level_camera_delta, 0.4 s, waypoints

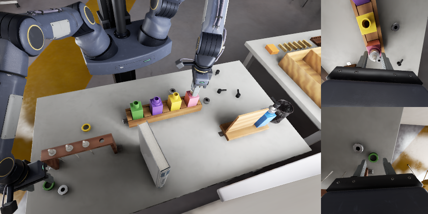R -368 641 109, 0 100 0, -90 0 -43, 50. L 176 563 477, 0 100 0, 3 0 100, 39. Base. Camera 693, 4 83 56, 100 -5 0

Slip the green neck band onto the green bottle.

R500500500 L501500499500390500500 B500500500
